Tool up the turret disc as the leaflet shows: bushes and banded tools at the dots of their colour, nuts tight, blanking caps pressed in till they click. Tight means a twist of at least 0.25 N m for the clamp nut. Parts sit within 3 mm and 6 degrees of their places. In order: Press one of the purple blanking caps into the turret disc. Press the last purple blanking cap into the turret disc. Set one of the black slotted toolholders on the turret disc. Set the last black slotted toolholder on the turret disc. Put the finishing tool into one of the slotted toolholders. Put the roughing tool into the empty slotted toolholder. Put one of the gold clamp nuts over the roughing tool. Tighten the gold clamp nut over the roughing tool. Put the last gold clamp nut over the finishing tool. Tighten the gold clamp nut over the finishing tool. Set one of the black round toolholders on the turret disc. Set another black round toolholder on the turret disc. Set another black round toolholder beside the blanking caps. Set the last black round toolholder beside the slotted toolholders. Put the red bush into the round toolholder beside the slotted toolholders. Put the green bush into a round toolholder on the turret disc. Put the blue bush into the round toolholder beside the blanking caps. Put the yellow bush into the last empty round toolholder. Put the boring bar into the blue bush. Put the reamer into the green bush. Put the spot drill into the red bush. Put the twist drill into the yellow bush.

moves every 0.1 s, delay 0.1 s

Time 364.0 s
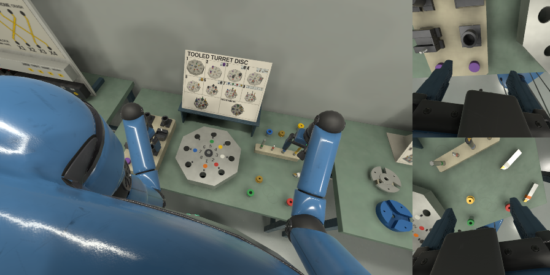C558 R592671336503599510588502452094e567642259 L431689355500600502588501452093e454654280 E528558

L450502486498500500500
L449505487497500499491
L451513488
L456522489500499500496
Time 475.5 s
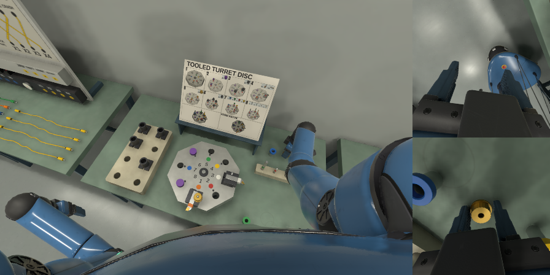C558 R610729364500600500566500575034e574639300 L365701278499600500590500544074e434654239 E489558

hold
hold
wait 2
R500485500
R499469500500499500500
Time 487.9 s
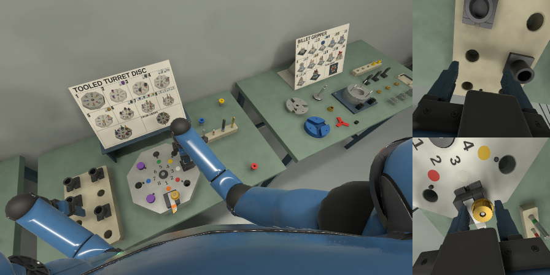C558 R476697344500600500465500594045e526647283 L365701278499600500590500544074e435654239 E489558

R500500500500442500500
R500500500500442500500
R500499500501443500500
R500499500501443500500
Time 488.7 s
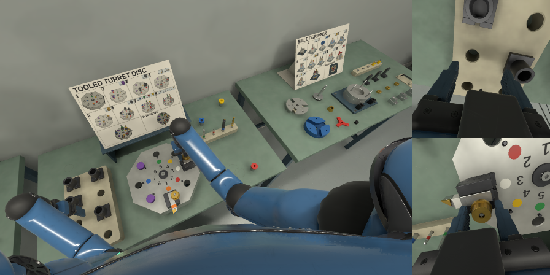C558 R476697344500600500409500459045e526647283 L365701278499600500590500544074e435654239 E489558

hold
hold
hold
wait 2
R500499500500525500500
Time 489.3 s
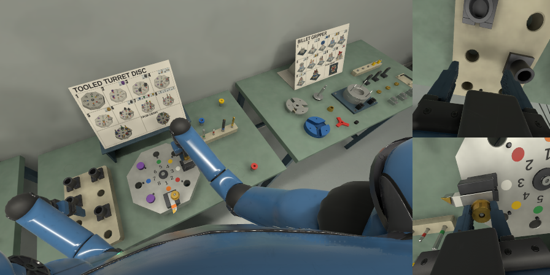C558 R476697344500600500410500456031e526647283 L365701278499600500590500544074e435654239 E489558

R500499500500549500500
R500499500500557500500
R500499500500558500500
R501499500500558500500
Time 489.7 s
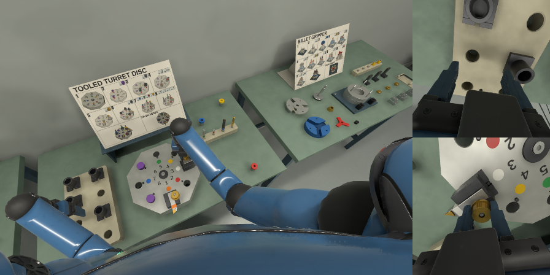C558 R476697344500600500401500513031e526647283 L365701278500600500590500544074e435654239 E489558

R501499500500558500500
R501499499500558500500
R501499499500557500500
R501499499500558500500
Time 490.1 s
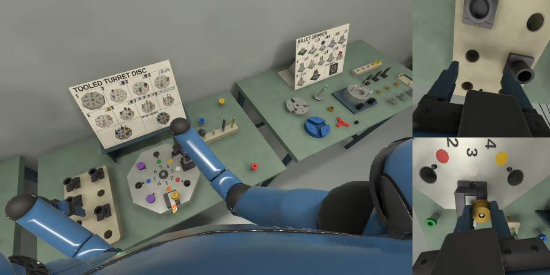C558 R476697344500600500448500586031e526647283 L365701278500600500590500544074e435654239 E489558

R501499499500558500500
R501499498500558500500
R501499498500558500500
R501500498500557500500
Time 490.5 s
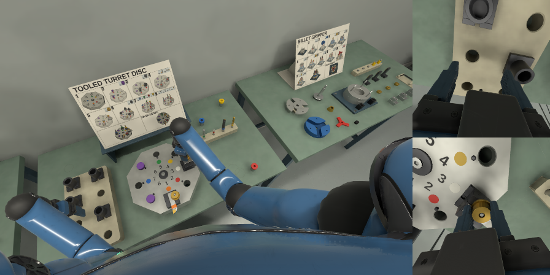C558 R476697344500600500534500594031e526647283 L365701278500600500590500544074e435654238 E489558

R501500498499558500500
R501500497499558500500
R500500497500558500500
R500499497500557500500
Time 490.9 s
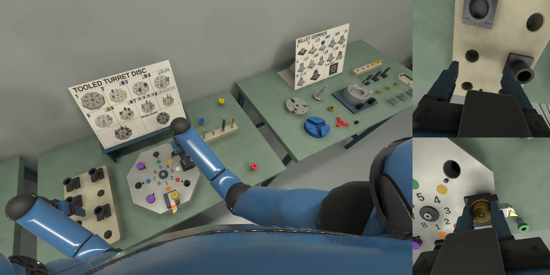C558 R476697344500600500595500532031e526647283 L365701278499600500590500544074e435654238 E489558

R500499497500557500500
R500499497500558500500
R500499497500558500500
R499499497500558500500
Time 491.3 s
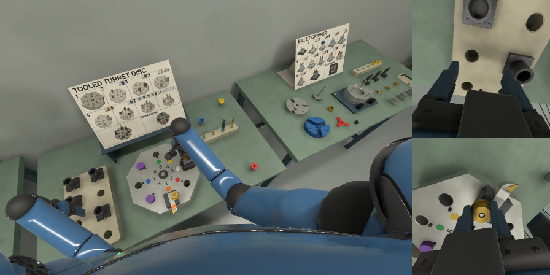C558 R476697344500600500585500447031e526647282 L365701278499600500590500544074e434654238 E489558

R499499497500557500500
R499499498500557500500
R499499498500558500500
R499499498500558500500
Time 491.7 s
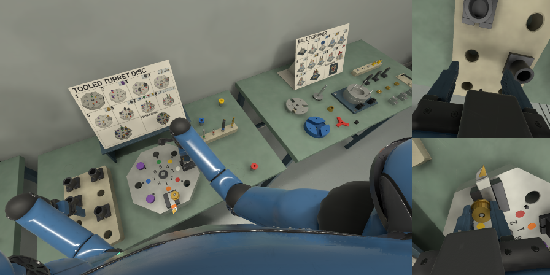C558 R476697344500600500523500403031e526647283 L365701278499600500590500544074e434654238 E489558

R499499498500554500514
R499499499500535500500
R499499499500514500500
R499500499500504500500
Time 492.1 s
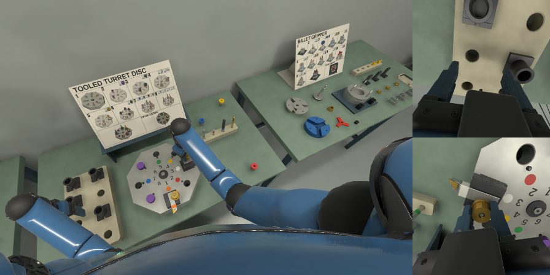C558 R476697344500600500442500419035e526647283 L365701278499600500590500544074e434654239 E489558

R500500499
hold
hold
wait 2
R500500500500475500500
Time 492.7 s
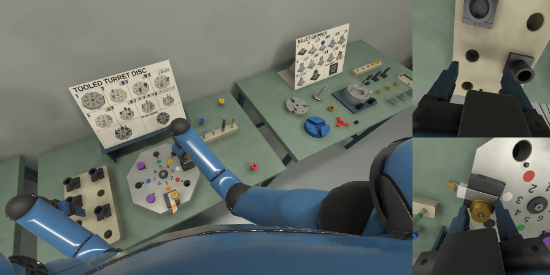C558 R476697344500600500439500421045e526647283 L365701278499600500590500544074e435654239 E489558

R500500500500450500500
R500499500500443500500
R500499500500443500500
R500500500500443500500
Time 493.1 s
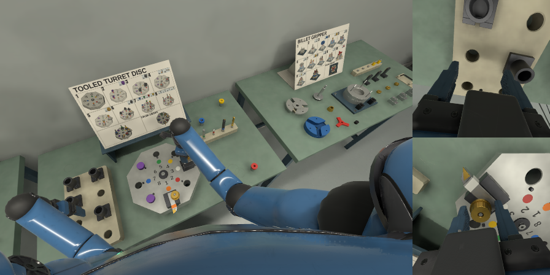C558 R476697344500600500494500400045e526647283 L365701278499600500590500544074e435654239 E489558

R500500500500442500500
R500500500500442500500
R500500500500442500500
R500500500500442500500
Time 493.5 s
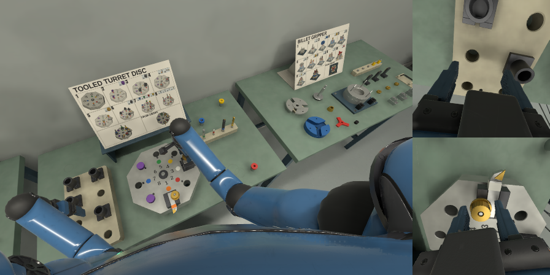C558 R476697344500600500574500433045e526647283 L365701278499600500590500544074e435654239 E489558

R500499500499443500500
R500499500499442500500
R500500500500442500500
R501500499500443500500
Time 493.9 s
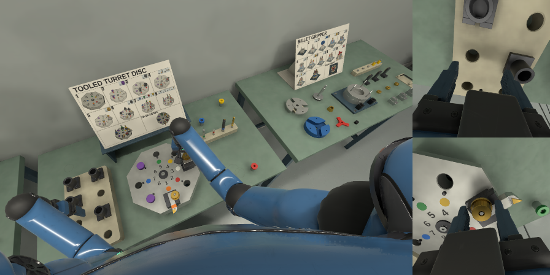C558 R475697344500600500599500515045e526647283 L365701278499600500590500544074e435654239 E489558

R500500499500442500500
R500500500500442500500
R500500500500442500500
R500499500500443500500
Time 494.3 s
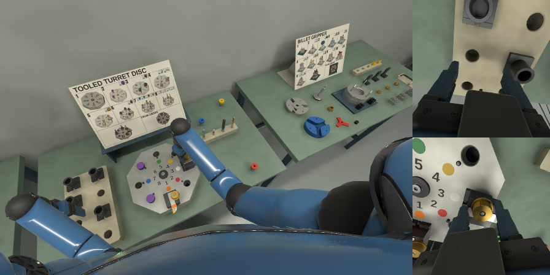C558 R476697344500600500550500587045e526647283 L365701278499600500590500544074e435654239 E489558

R500499500500443500500
R500500500500442500500
R500500500500442500500
R500500500500443500500
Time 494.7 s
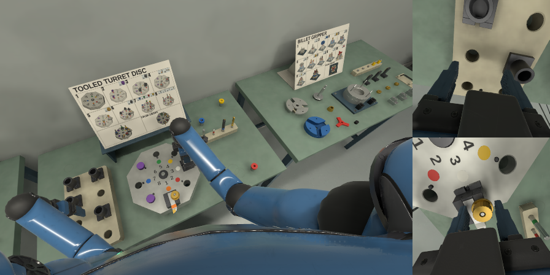C558 R476697344500600500464500593045e526647283 L365701278499600500590500544074e435654239 E489558

R501499500500443500500
R501499500500442500500
R500500500500442500500
R500500499500442500500
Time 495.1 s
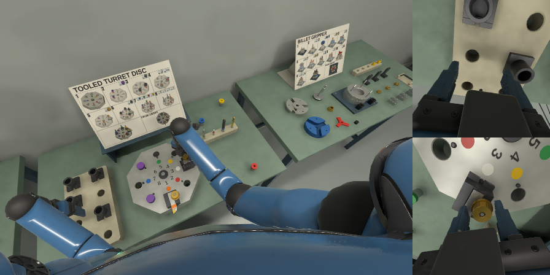C558 R476697344500600500405500531045e526647283 L365701278499600500590500544074e435654239 E489558

R500500500500446501475
R500500500500465501500
R500500500500486500500
R500500500500496500500
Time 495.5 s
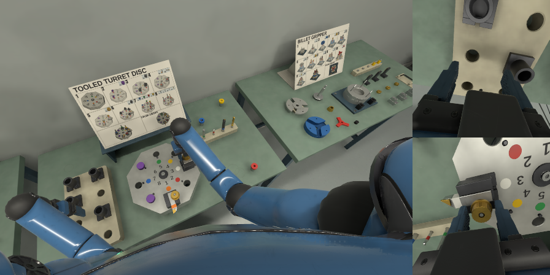C558 R476697344500600500409500459045e526647283 L365701278499600500590500544074e435654239 E489558

hold
hold
hold
hold
R500499500500525500500
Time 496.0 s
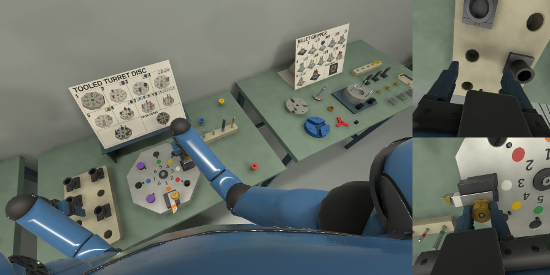C558 R476697344500600500410500455031e526647283 L365701278499600500590500544074e435654239 E489558

R500500499500550500500
R500500500500557500500
R500500500500557500500
R501500500500558500500
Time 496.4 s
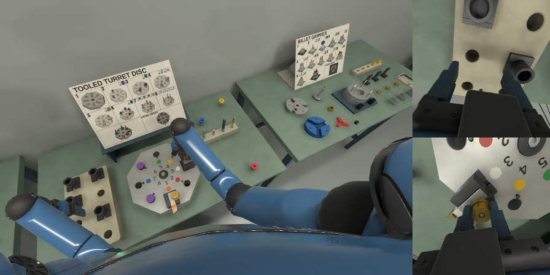C558 R476697344500600500403500524031e526647283 L365701278500600500590500544074e435654239 E489558

R501500500500558500500
R501500499500558500500
R501499499500558500500
R501499499500558500500
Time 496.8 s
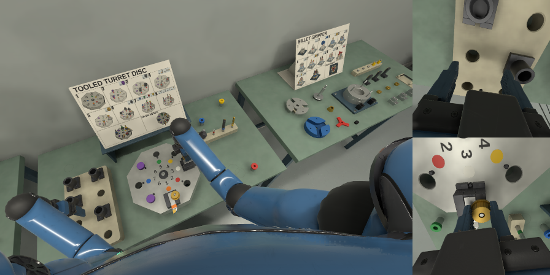C558 R476697344500600500458500591031e526647283 L365701278500600500590500544074e435654239 E489558

R501499499500558500500
R501499498500557500500
R501500498500557500500
R501500498499558500500
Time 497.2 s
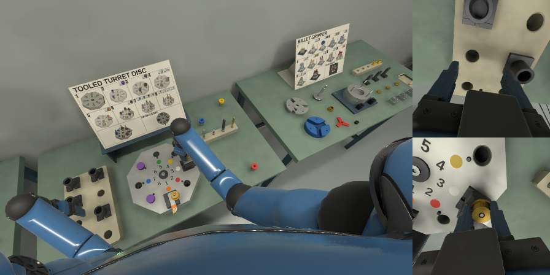C558 R476697344500600501544500590031e526647282 L365701278500600500590500544074e435654238 E489558

R501500498499558500500
R501500497500558500500
R500500497500558500500
R500500497499558500500
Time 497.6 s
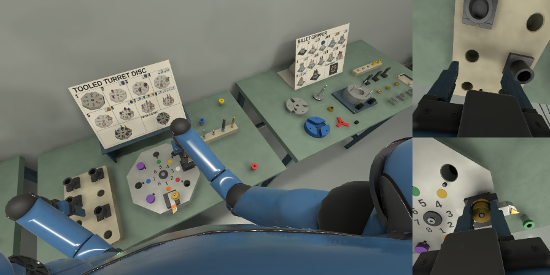C558 R476697344500600501598500522031e526647282 L365701278499600500590500544074e435654238 E489558

R500500497499557500500
R500500497499557500500
R499500497500558501500
R499500497500558501500
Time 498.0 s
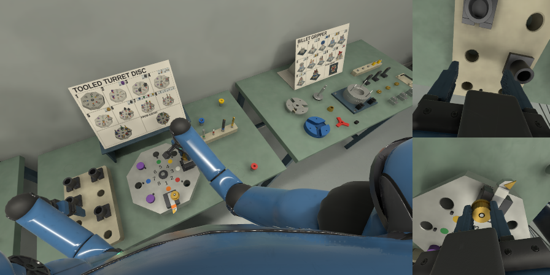C558 R476697344500600500578500438031e526647283 L365701278499600500590500544074e434654238 E489558

R499500497500557501500
R499500498500558500500
R499500498500558500500
R499500498500557501500
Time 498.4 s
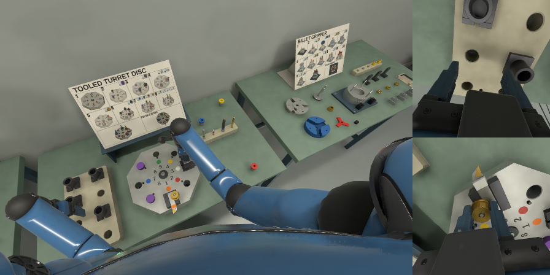C558 R476697344501600500501500400030e526647283 L365701278499600500590500544074e434654239 E489558

R499499498500554501515
R499499499500535500500
R499499499500514500500
R499499499500504500500
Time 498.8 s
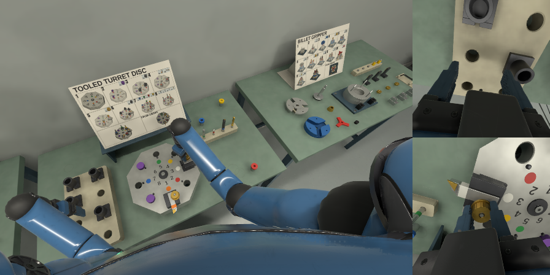C558 R476697344500600500440500420030e526647283 L365701278499600500590500544074e435654239 E489558

hold
hold
R500500500
hold
hold
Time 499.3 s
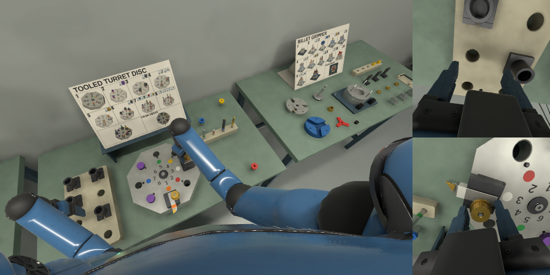C558 R476697344500600500439500421045e526647283 L365701278499600500590500544074e435654239 E489558

hold
R500500500500475500500
R500500500500451500500
R500500500500443500500
R500500500500442500500
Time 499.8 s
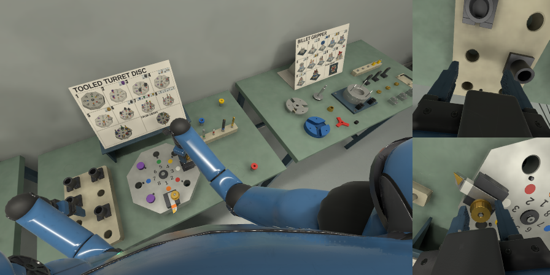C558 R476697344500600500472500404045e526647283 L365701278499600500590500544074e435654239 E489558

R500499500500442500500
R500499500500443500500
R500500499500443500500
R500500499500442500500
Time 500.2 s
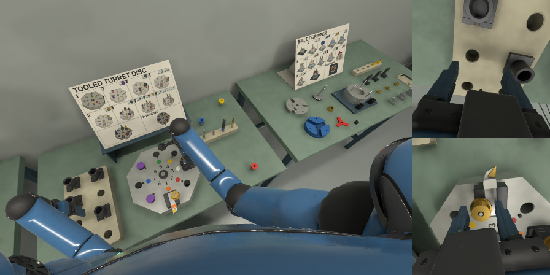C558 R475697344500600500557500418045e526647283 L365701278499600500590500544074e435654239 E489558

R500500500500442500500
R500500500499442500500
R501500500499442500500
R501499500500442500500
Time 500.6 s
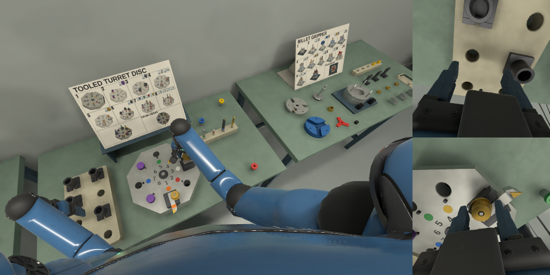C558 R475697344500600500600500493045e526647283 L365701278499600500590500544074e435654239 E489558

R500499500500443500500
R500500500500443500500
R500500500500442500500
R500500500500442500500
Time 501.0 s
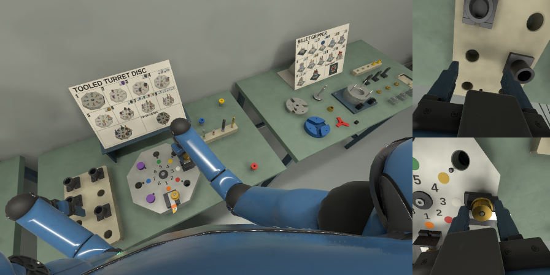C558 R476697344500600500568500573045e526647283 L365701278499600500590500544074e435654239 E489558

R500500500500442500500
R500500500500442500500
R500499500500442500500
R500499500500443500500
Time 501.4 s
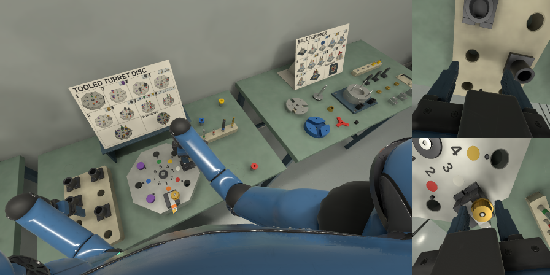C558 R476697344500600500486500599045e526647283 L365701278499600500590500544074e435654239 E489558

R500500500500443500500
R500500499500442500500
R500500499500442501500
R500500500500442501500
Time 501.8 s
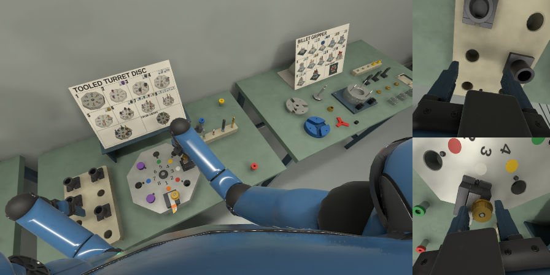C558 R476697344500600500414501551045e526647283 L365701278499600500590500544074e435654239 E489558

R501499500500443500500
R501499500501446500475
R500500500500465500500
R500500500500486500500
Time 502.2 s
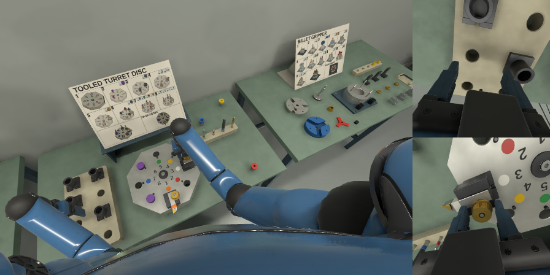C558 R476697344500600500405500467045e526647283 L365701278499600500590500544074e435654239 E489558

R500499500500496500500
R500500500
hold
hold
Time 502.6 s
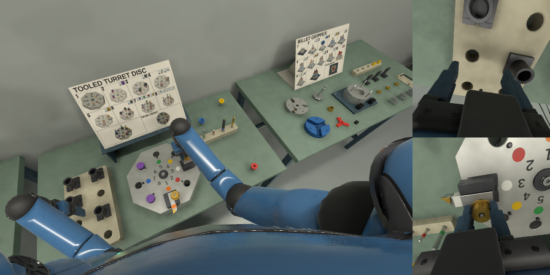C558 R476697344500600500410500455030e526647283 L365701278499600500590500544074e435654239 E489558

hold
hold
R500500500500525500500
R500500500500550500500
R500500500500557500500
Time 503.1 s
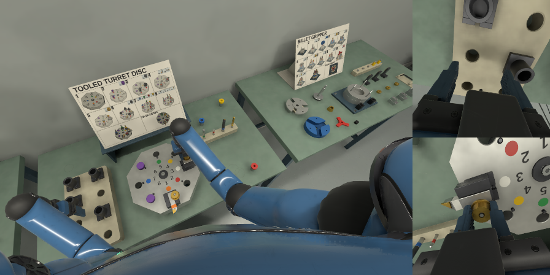C558 R476697344500600500405500470030e526647283 L365701278499600500590500544074e435654239 E489558

R500500500500557500500
R500500500500558500500
R501500500500558500500
R501500499500558500500
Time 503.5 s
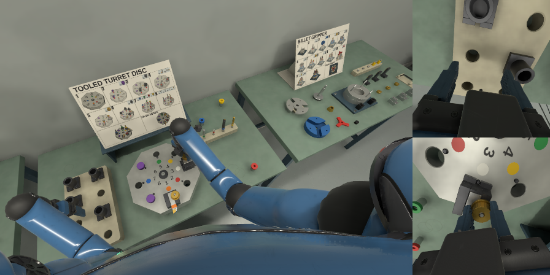C558 R475697344500600500423500564030e526647283 L365701278500600500590500544074e435654239 E489558

R501500499500558500500
R501500499500558500500
R501500499500558500500
R501500498500558500500
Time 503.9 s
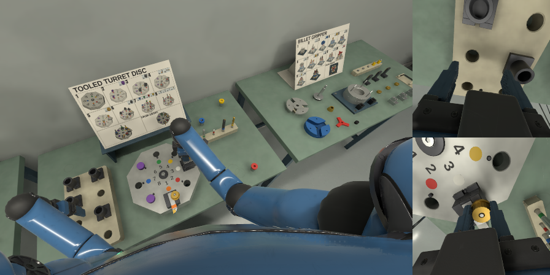C558 R475697344500600500501500600030e526647283 L365701278500600500590500544074e435654239 E489558

R501500498500557500500
R501500498500557500500
R501500498499558500500
R501500498499558500500
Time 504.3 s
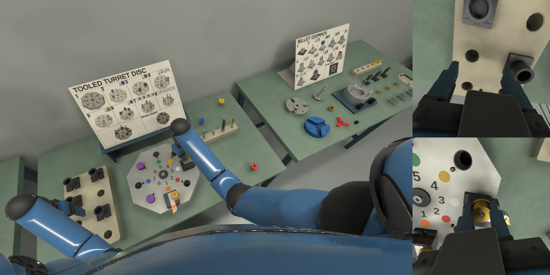C558 R475697344500600501578500562029e526647282 L365701278499600500590500544074e435654239 E489558

R500500497499558500500
R500500497499558500500
R500500497499557501500
R500500497499557501500
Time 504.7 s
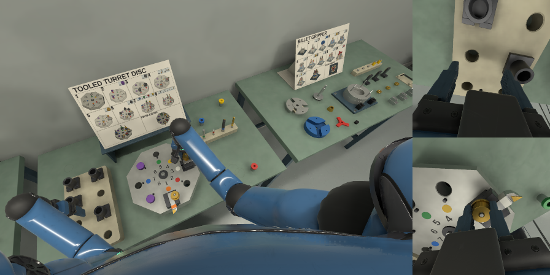C558 R476697344500600501597500478029e526647282 L365701278499600500590500544074e434654238 E489558

R500500497500558501500
R499500497500558501500
R499500498500558501500
R499500498500558501500
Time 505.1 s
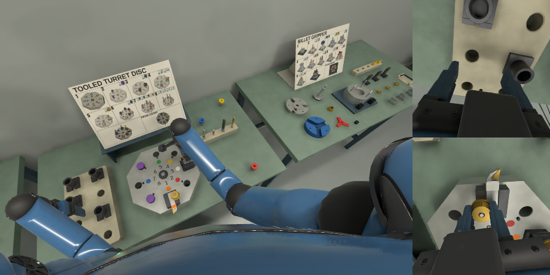C558 R476697344501600500544500410029e526647282 L365701278499600500590500544074e434654238 E489558

R499500498500557501500
R499500498500557501500
R499500498500554501516
R499500499501535500500
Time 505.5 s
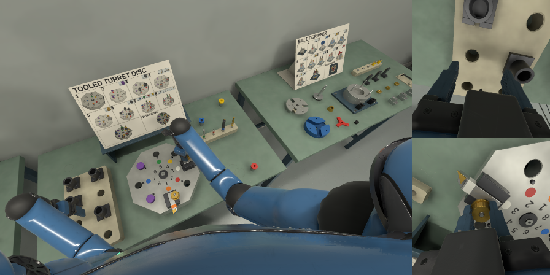C558 R476697344500600500459500409029e526647283 L365701278499600500590500544074e434654239 E489558

R499500499501515500500
hold
hold
hold
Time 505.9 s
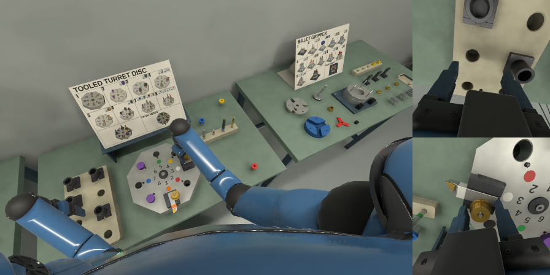C558 R476697344501600500439501421045e526647283 L365701278500600500590500544074e435654239 E489558

hold
hold
hold
R500500499500477500500
R500500499500453500500
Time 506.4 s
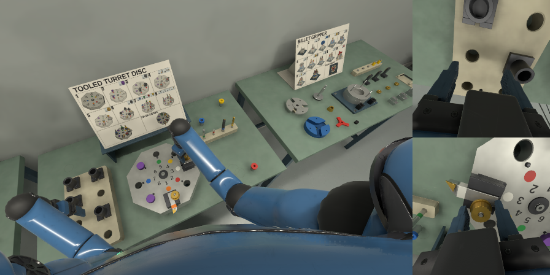C558 R476697344500600500443501418045e526647283 L365701278499600500590500544074e435654239 E489558

R500499500500446500500
R500499500499445500500
R500500500499445500500
R500500500500446500500
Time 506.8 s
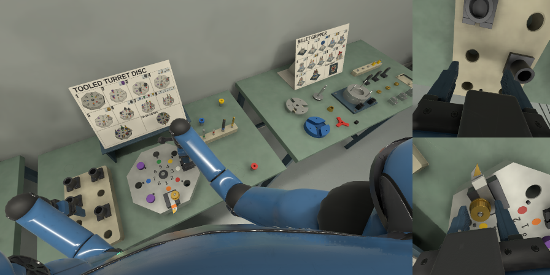C558 R476697344500600500523500403045e526647283 L365701278499600500590500544074e435654239 E489558

R500500500500445500500
R500500500500445500500
R500499500500446500500
R501499500500445500500
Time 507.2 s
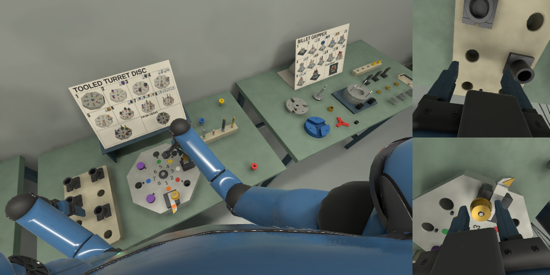C558 R475698344500600500582500443045e526647283 L365701278499600500590500544074e435654239 E489558

R501500500500445500500
R500500500500445500500
R500500500500446500500
R500500500500446500500
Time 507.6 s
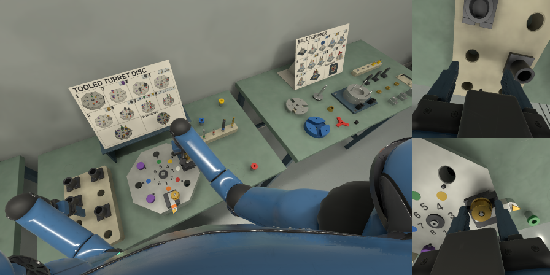C558 R476697344500600500597500524045e526647283 L365701278499600500590500544074e435654239 E489558

R500500499500445500500
R500499500500445500500
R500499500500445500500
R500500500500445500500
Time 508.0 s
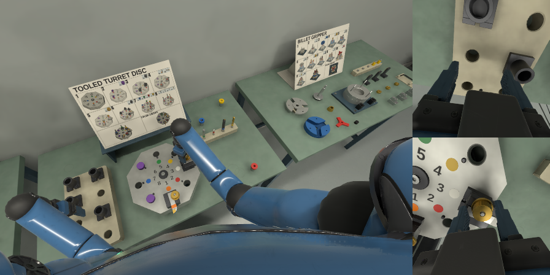C558 R476697344500600500537500593045e526647283 L365701278499600500590500544074e435654239 E489558

R500500500500445500500
R500500500500449500475
R500500500500467500500
R500500500501486500500
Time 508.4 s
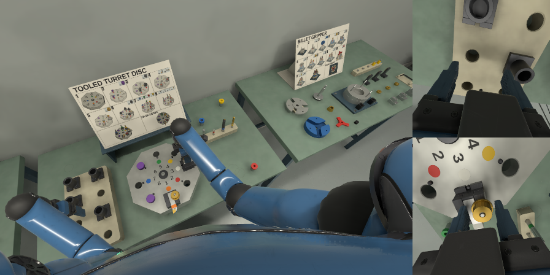C558 R476698344500600499461500592045e526647283 L365701278499600500590500544074e435654239 E489558

hold
hold
hold
hold
R501500499500524500500
